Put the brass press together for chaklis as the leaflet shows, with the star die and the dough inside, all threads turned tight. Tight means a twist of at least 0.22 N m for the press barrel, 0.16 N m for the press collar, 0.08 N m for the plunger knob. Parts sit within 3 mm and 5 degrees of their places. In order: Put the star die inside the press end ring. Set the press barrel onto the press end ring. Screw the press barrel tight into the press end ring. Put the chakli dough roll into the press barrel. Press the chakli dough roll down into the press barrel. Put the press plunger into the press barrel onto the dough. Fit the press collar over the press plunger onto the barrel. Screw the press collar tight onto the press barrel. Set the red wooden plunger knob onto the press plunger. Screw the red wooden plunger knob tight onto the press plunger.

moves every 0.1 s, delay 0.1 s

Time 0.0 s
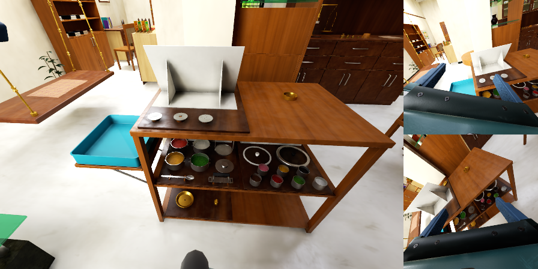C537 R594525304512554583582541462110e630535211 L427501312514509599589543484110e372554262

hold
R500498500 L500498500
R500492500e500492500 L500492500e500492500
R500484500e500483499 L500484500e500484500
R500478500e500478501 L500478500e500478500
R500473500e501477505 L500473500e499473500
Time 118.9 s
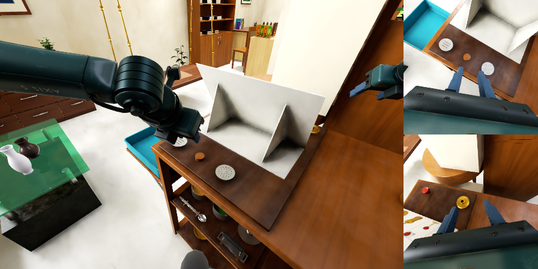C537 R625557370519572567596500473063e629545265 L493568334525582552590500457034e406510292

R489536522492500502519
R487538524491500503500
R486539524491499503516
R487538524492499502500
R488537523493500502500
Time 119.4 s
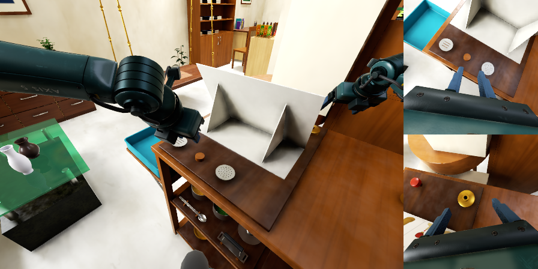C537 R619577382515582556596500474099e621550279 L493568334525582552590500457034e406510292

R493533519495500501500
R498528515496500501500
R501522511
R501516508
R501509504
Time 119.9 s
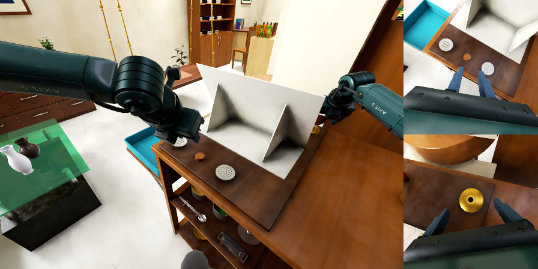C537 R616594392513587548597500474101e610554291 L493568334525582552590500457034e406510292

hold
hold
hold
R501508503500500499489
R502516507500500499484
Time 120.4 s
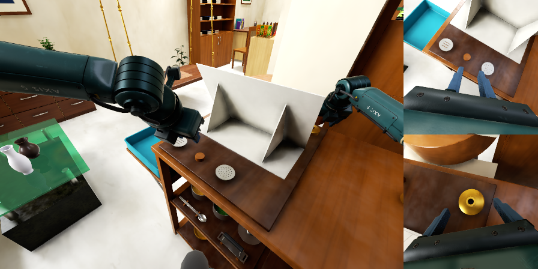C537 R617596393513587548597500474101e609555291 L493568334525582552590500456034e406510292

R502520509
R502519508500500500494
R502516507
R502512506
R501507503
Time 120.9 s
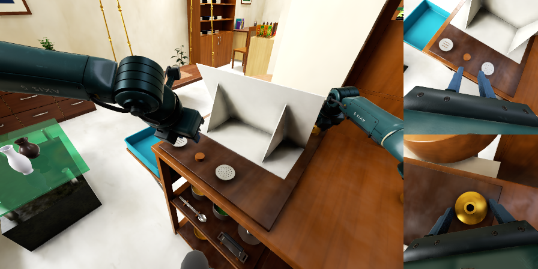C537 R618606397513587548597499474083e603557296 L493568334525582552590500457034e406510292

hold
hold
R500500500500500500460
R500500500500500500460
R500500500500500500460
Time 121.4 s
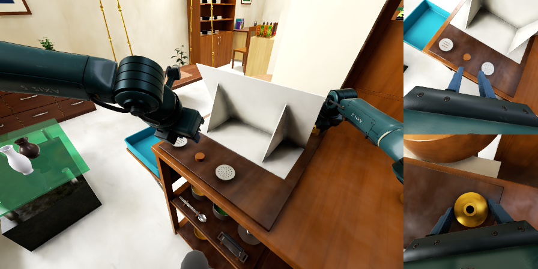C537 R618607398513587548597499474075e602558296 L493568334525582552590500456034e406510292

R500499500500500500490
R500499500500500500490
R500499500500500500490
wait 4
R500500500
R500498500
R500488500
R498475499
R493466497500498500500
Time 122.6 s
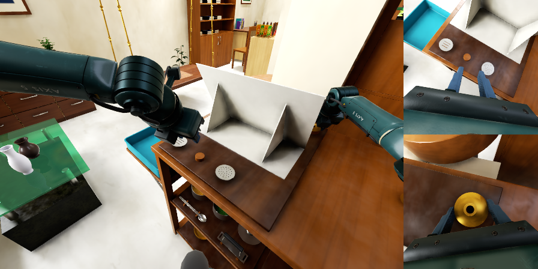C537 R618604398513587548597499474073e602557296 L493568334525582552590500457034e406510292

R486462495500495500500
R480460493500493500500
R476461492500493500500
R475460491500493500500
R476461491500493501500
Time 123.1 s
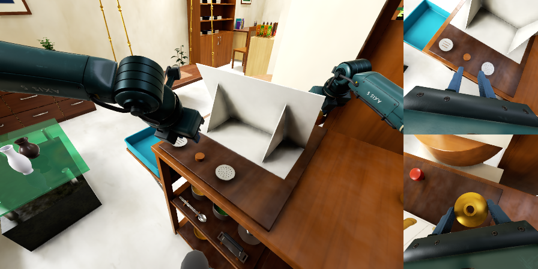C537 R608583394509587549599499484073e607551294 L493568334525582552590500456034e406510292

R478463492501493501500
R481466493501494500500
R485472495500495500500
R489479497500496500500
R494489498
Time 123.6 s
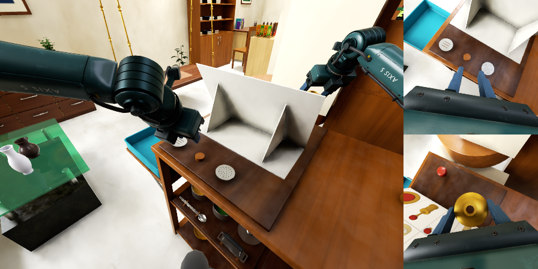C537 R598565390503586550600500495073e609544293 L493568334525582552590500457034e406510292

R497496499
hold
hold
B499498498
B497494492
B494489483
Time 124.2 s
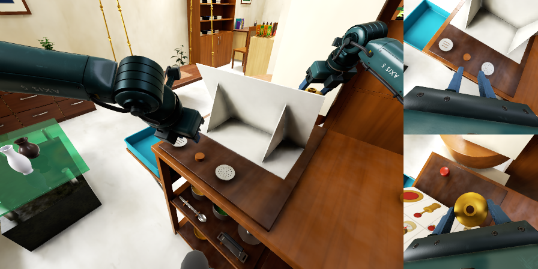C537 R597564390503586551600499496073e608543293 L493568334525582552590500456034e407510292

B490483474
B487477466
B484472460
B482469455
B481467451
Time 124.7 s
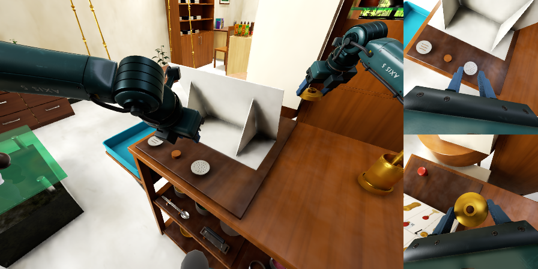C537 R597564390503586551600499496073e608543293 L493568334525582552590500456034e406510292

B480466449
B480467450
B481468452
B483470455
B484473459
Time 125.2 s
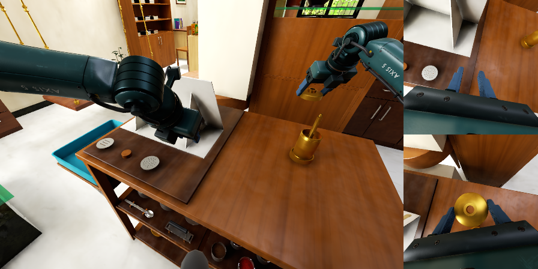C537 R597564390502586551600500496073e608543293 L493568334525582552590500457034e406510292

B487477466
B490482474
B493488482
B497494490
hold
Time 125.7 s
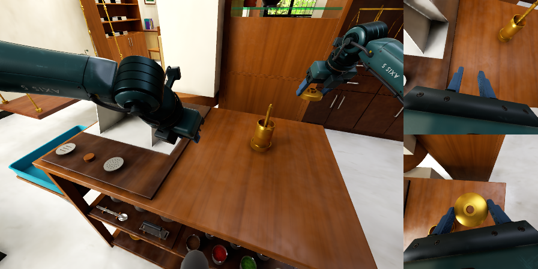C537 R597564390502586551600500496073e608543293 L493568334525582552590500457034e406510292

hold
hold
hold
hold
hold
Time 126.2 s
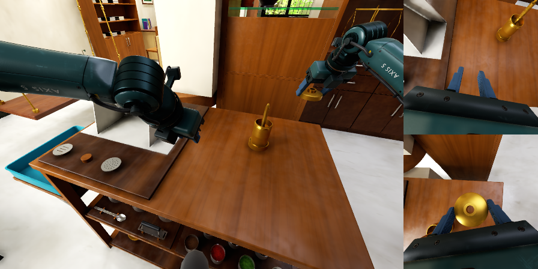C537 R597564390502586551600499496073e608543293 L493568334525582552590500456034e406510292

R498499498
R490497491
R480494483499499499500
R472491476498499499500
R467491471498498499500
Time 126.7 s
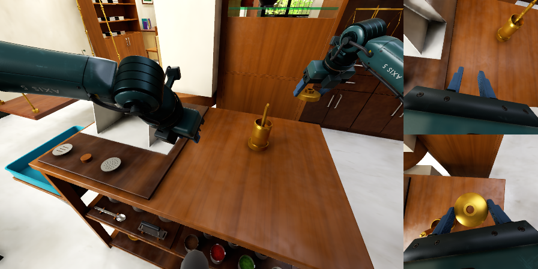C537 R591562385503587550600498497073e610544292 L493568334525582552590500456034e406510292

R464491469498497500500
R462492469497497501500
R460492471498497501500
R458494473498497501500
R456497477499498502500
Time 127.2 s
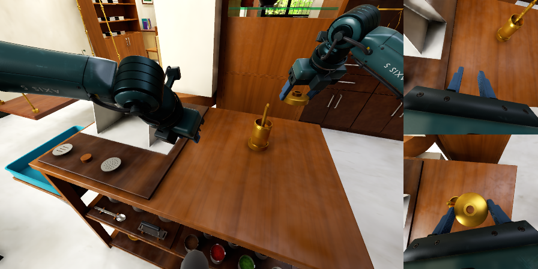C537 R571558369501588547600498502073e612543290 L493568334525582552590500457034e406510292

R454500482
R457505491501501501500
R463508499502503500500
R472508503503504500500
R481506504503503500500
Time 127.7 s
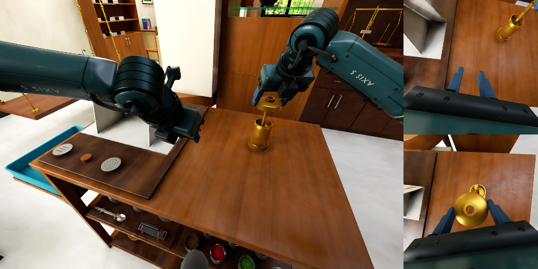C537 R549560363500587549600500500073e605544296 L493568334525582552590500457034e406510292

R490504503
hold
hold
hold
R508500509
R516501518
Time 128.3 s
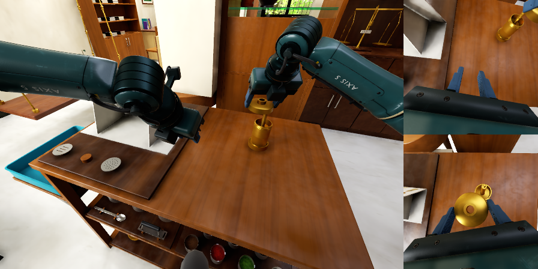C537 R545562364501586550600500498073e601545299 L493568334525582552590500456034e406510292

R519503522
R519502522
R517502519500501499500
R513502515
R507505509
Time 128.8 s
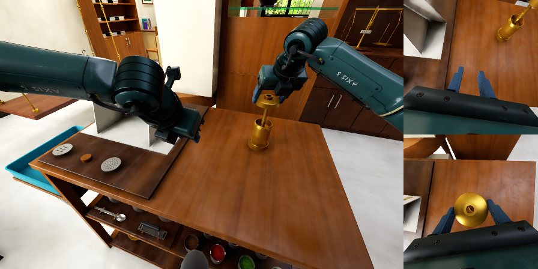C537 R554563375502587550600500497073e602545298 L493568334525582552590500457034e406510292

R503508503
R501510500
R500510500
R500510500
R500511500
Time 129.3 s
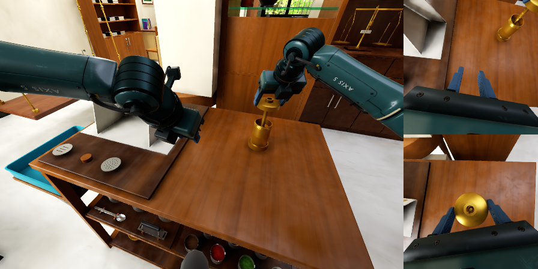C537 R556567377502587550600499497073e602547298 L493568334525582552590500456034e406510292

R501514500
R500517500
R500520499
R500521499
R501519500
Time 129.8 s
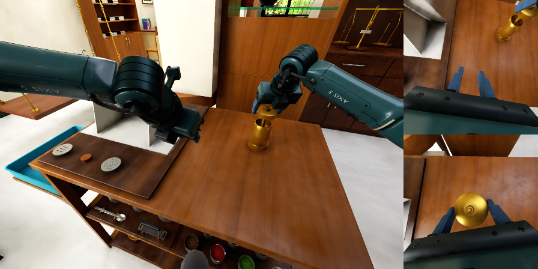C537 R556576377502587550600499497073e603551297 L493568334525582552590500456034e406510292

R501514500
R500511499
R501508499
R501505500
hold
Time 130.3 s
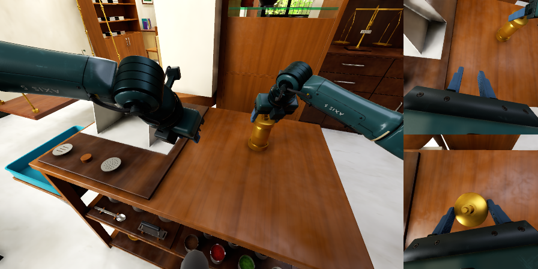C537 R557584377502586550600499497073e604554295 L493568334525582552590500457034e406510292

hold
hold
R501501500500500500517
hold
hold
R499500500
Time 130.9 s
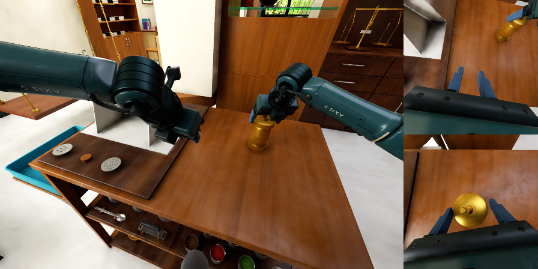C537 R557584377502586550600499497088e605554295 L493568334525582552590500456034e406510292

hold
hold
R500500500496500500500 L506503503500503499500
R500500499489500501500 L517508510501508496500
R500501499483500501500 L528513516502513493511
R499501498479500501500 L535517521503516491500
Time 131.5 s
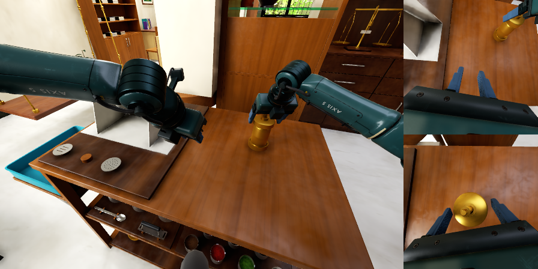C537 R557584377502590544600500497090e602553297 L496570336530581551587498451034e407512294

R499500497477496500500 L539520523505517490522e513528517
R499499498477489499500 L540521524507516489500e514529516
R500499498481479498500 L538522524509515487516e514535515
R500500499488467498500 L536523525511514485500e513539513
R500500500494459499500 L536524526513513484516e513548511
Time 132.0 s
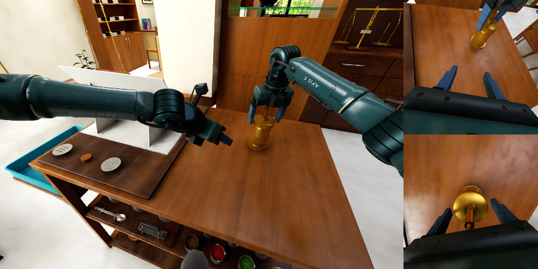C537 R557584376500600505599500514090e587547307 L517580348559567545568489428066e414528302

R500500500498456499500e495496502 L534524526515511484500e515557508
R500500500500456500500 L532525526516508483511e517566503
R500499500501458500500 L531524526517506483500e523574497
R500500500501463500500 L529520524517505486500e528569492
R500501500500471500500 L525515520514502489500
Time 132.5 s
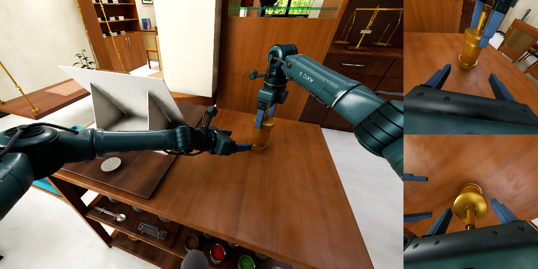C537 R557584376500600499559501581090e584544308 L536593362583534545550493414089e424558305

R501500500500481500500 L522508516509500492500
R500500500500492500500 L519504512
R500500500 L513501508501500499500
L506500504
hold
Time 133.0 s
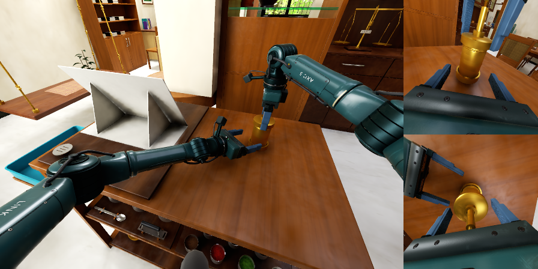C537 R556584376500600499532501595090e584544308 L547597370587518547547500412089e438571304

L500500500
hold
L505501503500500500491
L514502508
R501500500500500500495 L520502511500500500488
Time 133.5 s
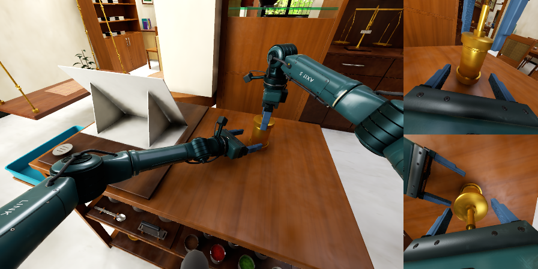C537 R557584376500600499533501594090e584544308 L548598371587517547547500412086e440570304

L522502512
R500501500501500500497 L520502511
R500501500 L516501509
R501500500500500499500 L510500506501499500500
hold
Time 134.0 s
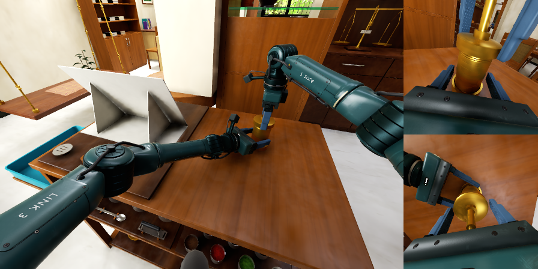C537 R557584376500600500533500594083e585544308 L558599376587518546547500412074e456565305

L500501500500500500497
hold
R500501500500500500460 L500500501500500500460
R500501500500500500460 L500500500500500500460
R500500500500500500460 L500500500500500500460
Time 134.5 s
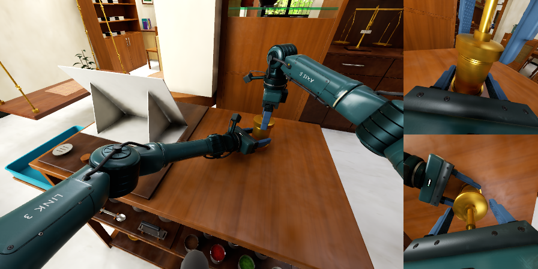C537 R557584376501600500533500595083e584544308 L559599377587517547548500412063e458565304

R500500499500500500460 L500500500500500500490
R500500499500500500490 L500500500500500500490
R500500500500500500490 L500500500500500500490
R500500500500500500490
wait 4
R500500499500522501500
R500501499500543501500
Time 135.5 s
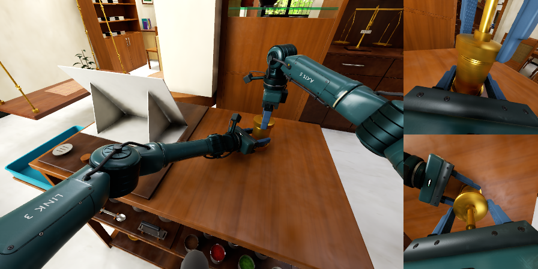C537 R557584376501600500533500595073e584544308 L559599377587517547548500412062e458565304

R500501500500551500500
R500502500500552500500
R500502500500552500500
R501502500500552500500
R501502500500552500500
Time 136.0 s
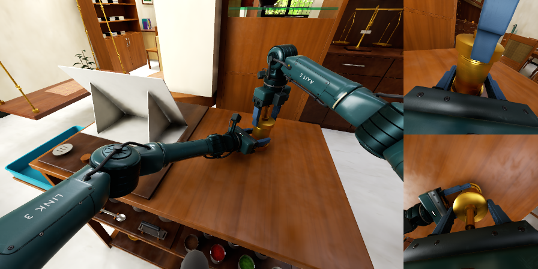C537 R557585376500600500594499533073e585545308 L559599377587517547548500412062e458565305

R501502500500552500500
R501502500500553500500
R501502500500552501500
R501502500500552501500
R501502500500552500500
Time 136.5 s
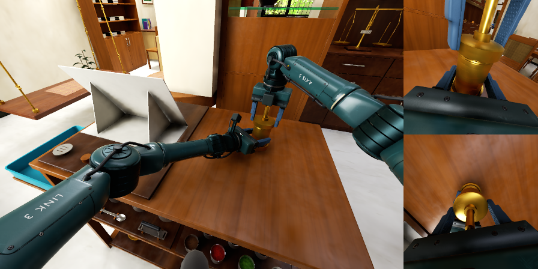C537 R557585376501600500580500440073e584546308 L560599377587517547548500412062e459565304

R501502500500553500500
R502502500500552500500e498508500
R502502500500552500500
R502502500500552500500
R502502499500553500500
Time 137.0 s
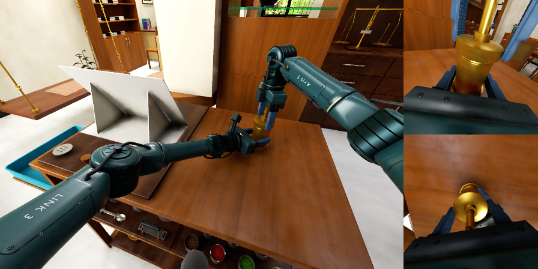C537 R556585376500600500495500400073e583548308 L560599377587517547547500412062e458565304

R502502499500550500500
R502502499500539500500
R502502499500526499510
R502502499499513499500
R500501499500504500500
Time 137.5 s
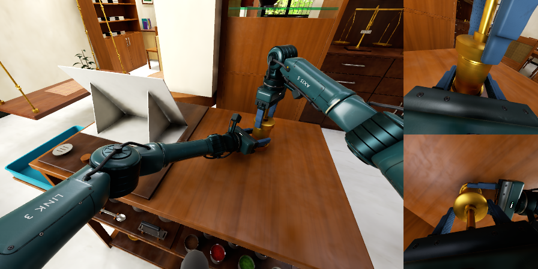C537 R557585376500600500426500433077e583550308 L559599377587517547547500412062e458565304

R499500500
R500500500500496500500
R500499501500477500500
R500499500500457500500
R500499500500448500500
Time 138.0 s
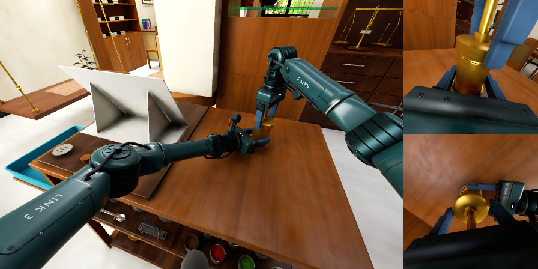C537 R557585376500600500433500426083e583550308 L559599377587517547548500412062e458565304

R500499500500446500500
R500499500500446499500
R500499500500446500500
R500500500500446500500
R500500500500446500500
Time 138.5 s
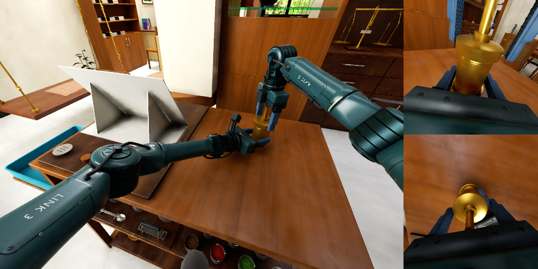C537 R557585376500600500527500404083e583547308 L559599377587517547548500412062e458565304

R500500500500446500500
R500499500500446500500
R500500500500446500500
R500500501500446500500
R500500500500446500500
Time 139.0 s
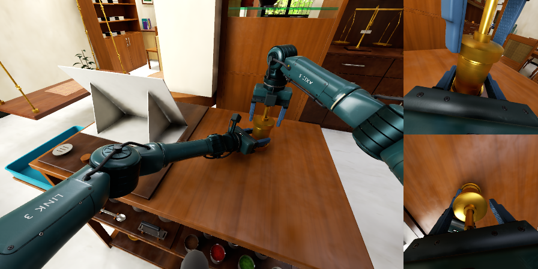C537 R557585376500600500596500473083e584546308 L559599377587517547548500412062e458565304

R499500500500446500500
R500500500500445500500
R501500500500446500500
R501500500500446500500
R500500500500446500500
